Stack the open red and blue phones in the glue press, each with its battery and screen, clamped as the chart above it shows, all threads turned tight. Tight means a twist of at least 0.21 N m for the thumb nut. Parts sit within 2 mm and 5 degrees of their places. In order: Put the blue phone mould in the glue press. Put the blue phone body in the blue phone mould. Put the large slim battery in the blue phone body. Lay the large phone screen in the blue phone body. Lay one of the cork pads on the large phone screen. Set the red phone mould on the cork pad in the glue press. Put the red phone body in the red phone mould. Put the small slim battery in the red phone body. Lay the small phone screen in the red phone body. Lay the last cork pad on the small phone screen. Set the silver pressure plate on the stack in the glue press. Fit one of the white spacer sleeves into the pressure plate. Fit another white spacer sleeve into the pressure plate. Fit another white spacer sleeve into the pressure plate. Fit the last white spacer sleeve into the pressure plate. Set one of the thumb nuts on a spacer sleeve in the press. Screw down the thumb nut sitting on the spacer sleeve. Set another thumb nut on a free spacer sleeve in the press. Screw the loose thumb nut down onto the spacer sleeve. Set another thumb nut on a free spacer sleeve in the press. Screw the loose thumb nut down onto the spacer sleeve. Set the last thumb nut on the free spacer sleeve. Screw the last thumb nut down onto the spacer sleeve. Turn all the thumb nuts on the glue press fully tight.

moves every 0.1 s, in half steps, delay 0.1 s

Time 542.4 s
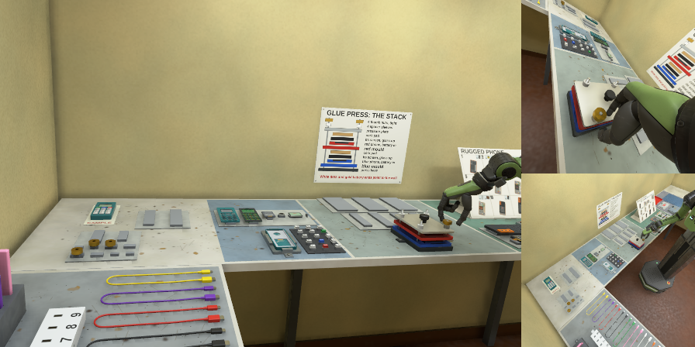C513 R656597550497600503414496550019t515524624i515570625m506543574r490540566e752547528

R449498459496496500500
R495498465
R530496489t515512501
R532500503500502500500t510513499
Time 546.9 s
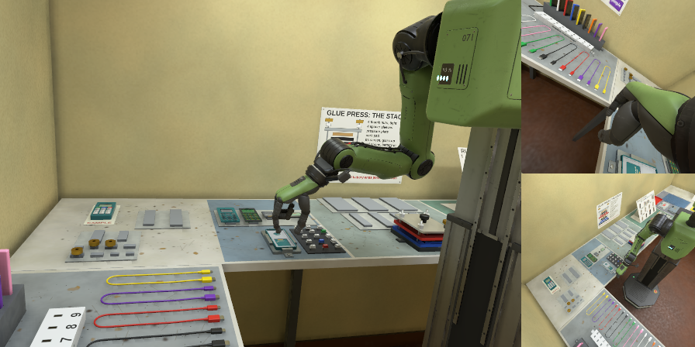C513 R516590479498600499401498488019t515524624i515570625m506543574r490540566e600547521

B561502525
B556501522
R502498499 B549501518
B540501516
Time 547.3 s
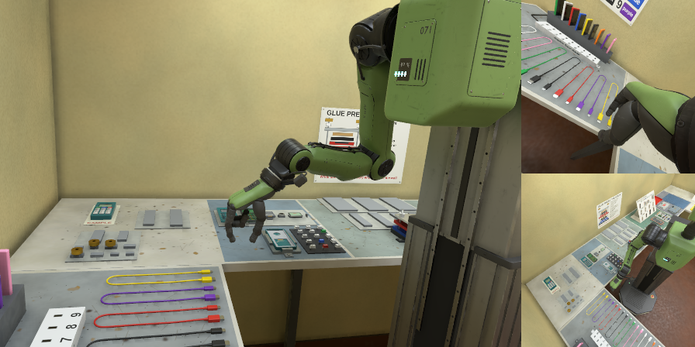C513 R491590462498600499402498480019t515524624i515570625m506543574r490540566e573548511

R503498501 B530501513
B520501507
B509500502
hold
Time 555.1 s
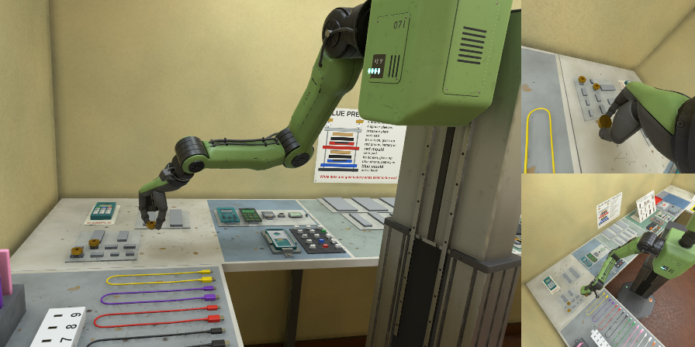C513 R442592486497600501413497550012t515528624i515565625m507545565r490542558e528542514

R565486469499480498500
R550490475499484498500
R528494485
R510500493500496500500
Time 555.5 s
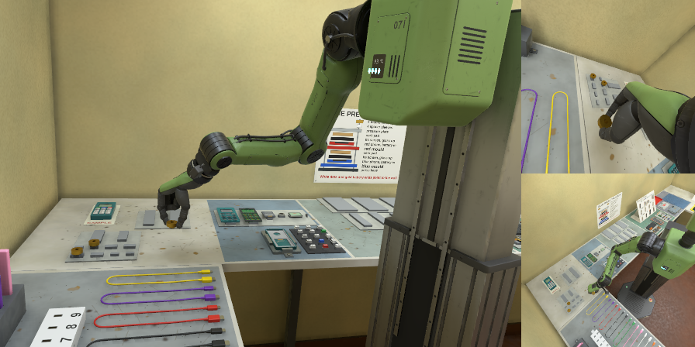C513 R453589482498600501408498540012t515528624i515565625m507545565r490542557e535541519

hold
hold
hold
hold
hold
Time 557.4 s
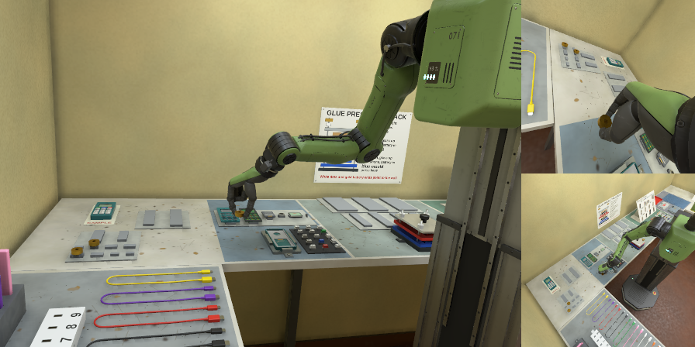C513 R501590516498600501415498552012t515528624i515565625m507545565r490542557e588541541

B429502468
B428502466
B427502465
B427503465
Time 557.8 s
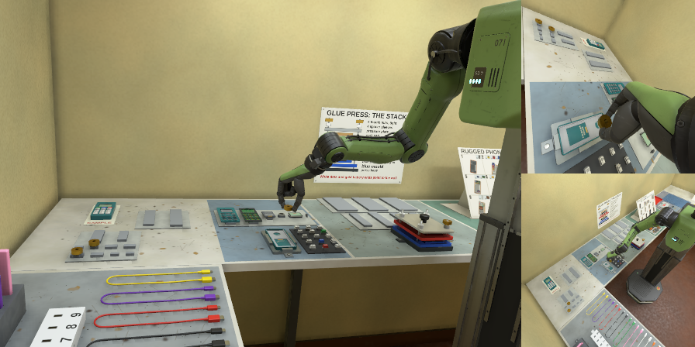C513 R537590536498600501420498560012t515528624i515565625m507545565r490542557e626541552

B428503465
B429502467
B432502469
B435502470
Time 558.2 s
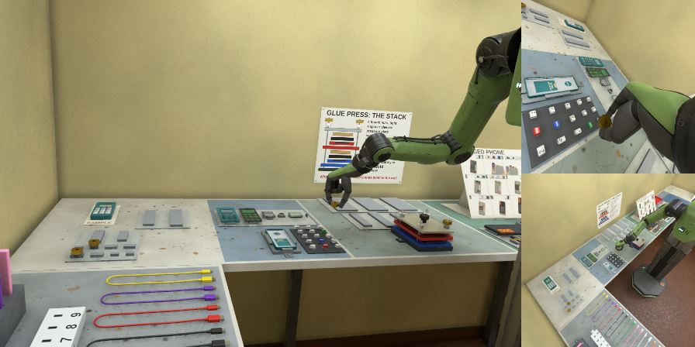C513 R575590552498600501427498568012t515528624i515565625m507545565r490542557e666541559

B440502471
B444502474
B450501477
B456501481
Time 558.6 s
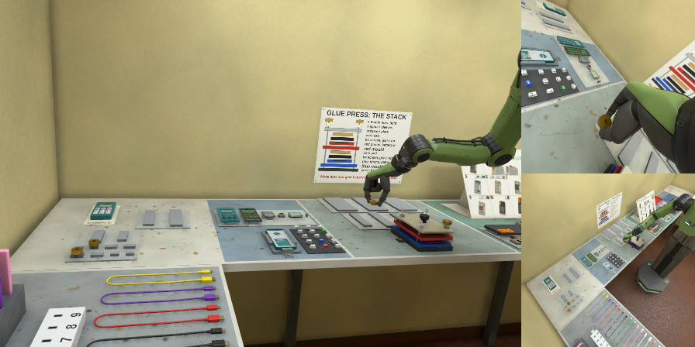C513 R607590562498600501432498574012t515528624i515565625m507545565r490542557e697541561

B463501483
R495500498 B470501485
B477501490
B485501494
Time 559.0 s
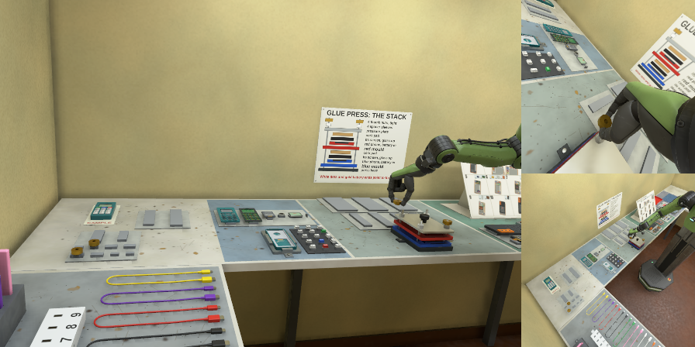C513 R625590566498600501436498577012t515528624i515565625m507545565r490542557e715541562

B493501497
hold
hold
hold
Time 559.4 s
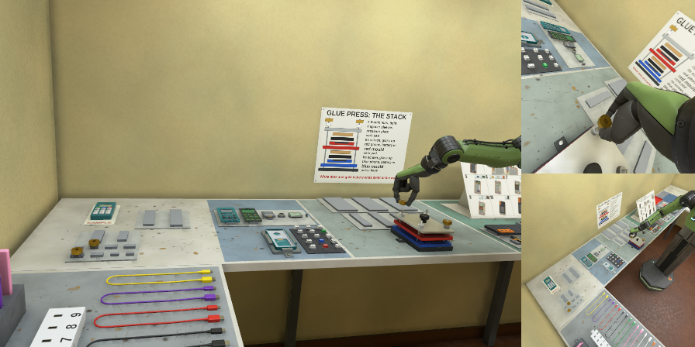C513 R626590566498600501436498577012t515528624i515565625m507545565r490542557e717541562

hold
hold
hold
hold
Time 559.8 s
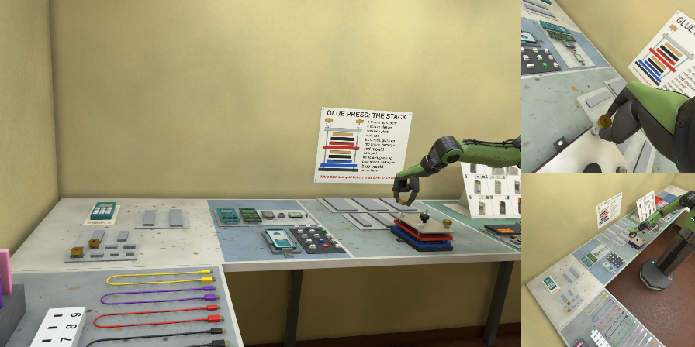C513 R627590567498600501436498577012t515528624i515565625m507545565r490542557e717541562

R503496497 B500500500
R506494495
R507500497500498500500
R504510498500494500500
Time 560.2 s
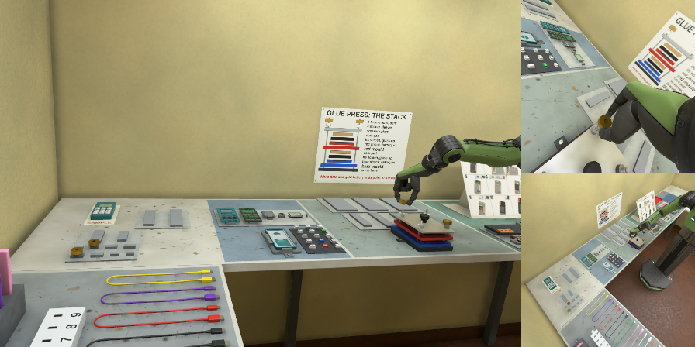C513 R627589566498600501436498577012t515528624i515565625m507545565r490542557e718540562

R502518499500492500500
R502518499500492500500
R499510498
R499502498
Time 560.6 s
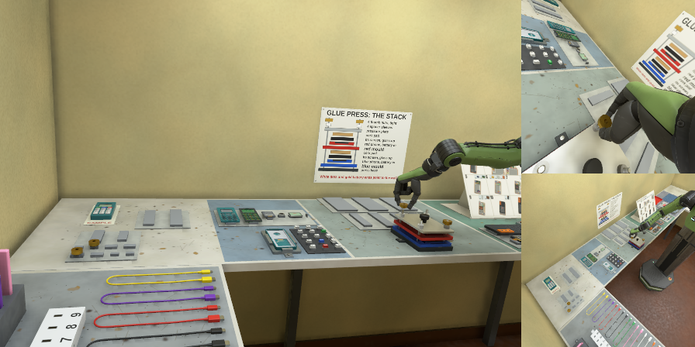C513 R628593566498600501432498573012t515528624i515565625m507545565r490542557e719540561

hold
hold
R500500500
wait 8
R498498501
hold
hold
R500502500
R500504500500498500500
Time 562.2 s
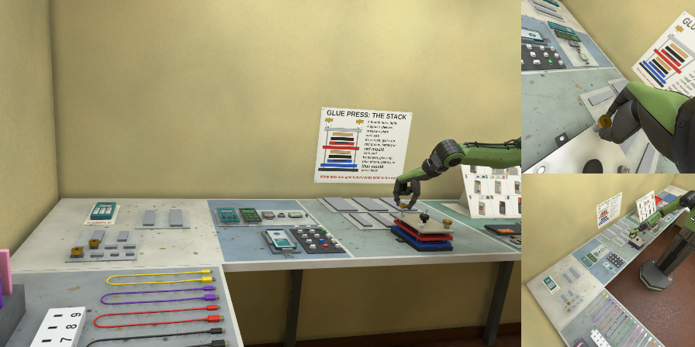C513 R627592566498600501432498573012t515528624i515565625m507545565r490542557e719541561

R500508500500496500500
R500512500500496500500
R500512500500496500500
hold
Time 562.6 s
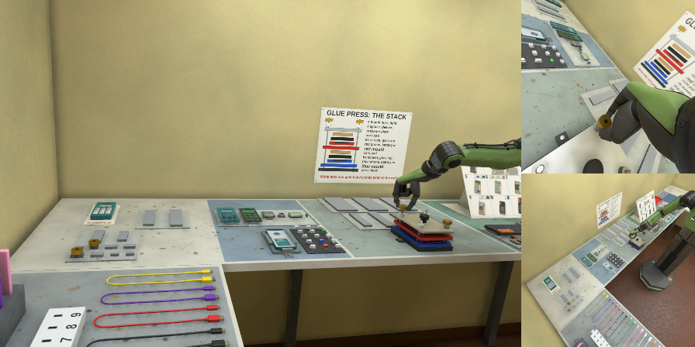C513 R627594566498600501430498572012t515528624i515564625m507545565r490542557e719541561

hold
hold
R500506500500498500500
R502512499500496500500
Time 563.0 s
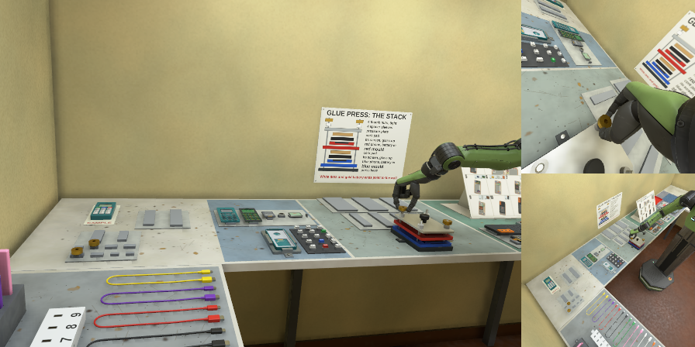C513 R627595566498600501430498571012t515528624i515564625m507545565r490542557e719541561

R502510499500496500500
Rt501506499i501495499m500500499
Rt500502500i500498500m500500499
Rt500499500i500501500m500500501
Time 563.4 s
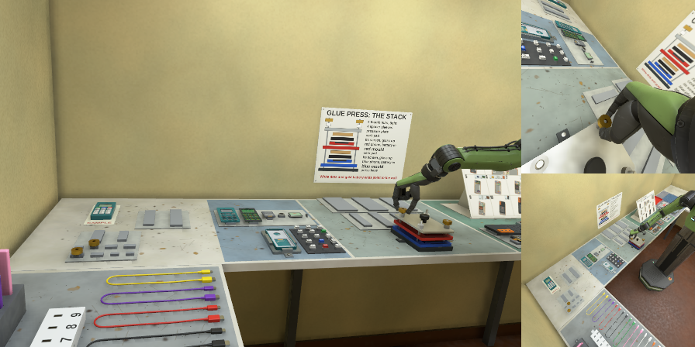C513 R627597566498600501428498570014t515527624i515566626m507545565r490542557e720541560

Rt500498500i500502500m500500501
Rt500496500i500503500
Ri500503500
Rt500498500i500503500m500500502r500499502
Rm500501503r500499505
Rm500501504r500499506
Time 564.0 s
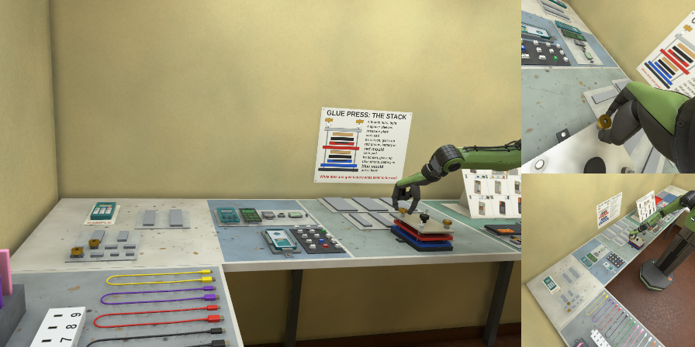C513 R628597566498600501428498570019t515524624i515569626m507545566r490541558e720541561

Rm500499505r500499506
hold
Rm500499504
Rr500500501
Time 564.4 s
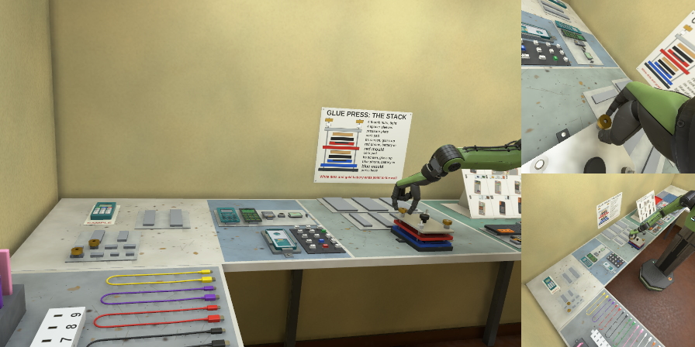C513 R627597566498600501428498570019t515524624i515570626m507544572r490540565e720541561

R504500498
R524500496
R539498498500498500500
R505498522503500501500
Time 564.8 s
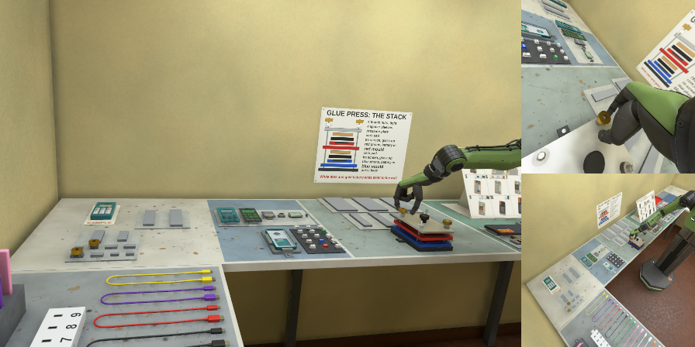C513 R632597566498600501428498569020t515524624i515573626m507544574r490540566e724538563

R460498542508502503500i500497499
R434500514503502501500
R442502469497498497500
R489498437490496498500t507504500
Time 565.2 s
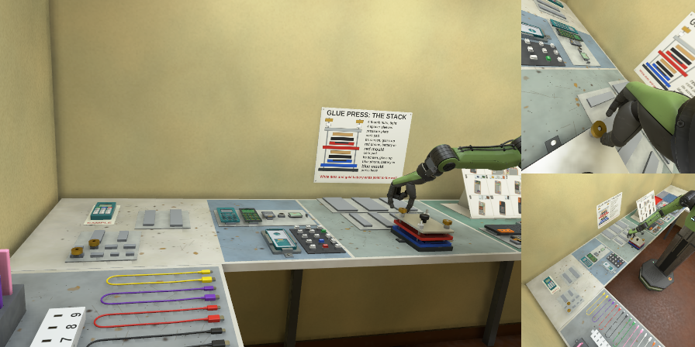C513 R623597568499600502428498569027t501516623i515570625m507544574r490540566e716543559

R533496437491496500500t516510501
R561500484497500499500
R556500532503502501500t501502500
R515504563509506500500
